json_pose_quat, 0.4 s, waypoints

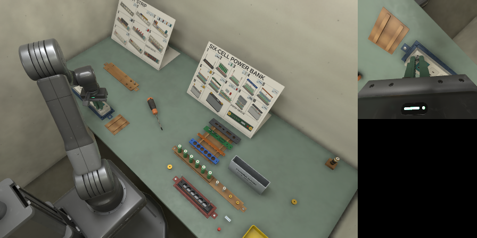R 303 364 895, 0 0 -100, -70 71 0, 8. Base. Camera 31 -435 1944, 39 38 -84, 70 -72 1
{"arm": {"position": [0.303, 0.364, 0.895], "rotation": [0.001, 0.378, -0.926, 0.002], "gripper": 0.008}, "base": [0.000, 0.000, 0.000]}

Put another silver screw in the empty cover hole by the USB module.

{"arm": {"position": [0.303, 0.364, 0.893], "rotation": [0.000, 0.376, -0.926, 0.001], "gripper": 0.000}}
